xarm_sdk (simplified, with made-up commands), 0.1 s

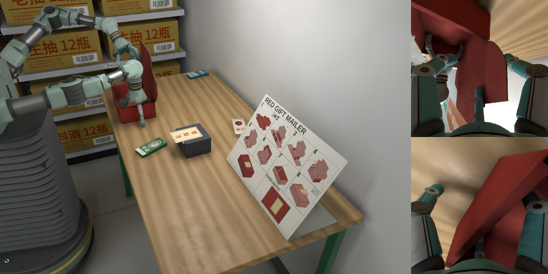R 614 58 15, -1 2 -100, -21 98 2, 137, tips 0 -77 147, 66 37 147, -67 39 146. L 617 306 167, 46 -55 -69, 37 83 -42, 91, tips 0 54 147, 46 -27 146, -45 -28 146. Base. Camera 680 -1291 828, 15 80 -58, 98 -18 0
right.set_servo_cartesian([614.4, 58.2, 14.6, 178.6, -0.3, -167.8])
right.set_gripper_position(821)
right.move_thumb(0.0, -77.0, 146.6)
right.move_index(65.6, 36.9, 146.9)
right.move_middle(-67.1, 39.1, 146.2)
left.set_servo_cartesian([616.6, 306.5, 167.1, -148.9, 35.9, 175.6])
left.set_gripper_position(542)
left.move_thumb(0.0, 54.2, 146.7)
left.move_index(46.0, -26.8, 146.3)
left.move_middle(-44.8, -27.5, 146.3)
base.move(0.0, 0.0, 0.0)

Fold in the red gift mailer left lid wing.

right.set_servo_cartesian([616.3, 56.9, -2.3, 181.1, 0.4, -167.7])
right.set_gripper_position(729)
right.move_thumb(0.0, -76.0, 146.6)
right.move_index(47.6, 29.9, 150.9)
right.move_middle(-52.1, 33.1, 150.2)
left.set_servo_cartesian([610.4, 298.4, 171.4, -144.1, 30.8, 189.3])
left.set_gripper_position(548)
left.move_thumb(0.0, 52.9, 146.7)
left.move_index(45.8, -26.6, 146.3)
left.move_middle(-46.9, -27.3, 146.2)
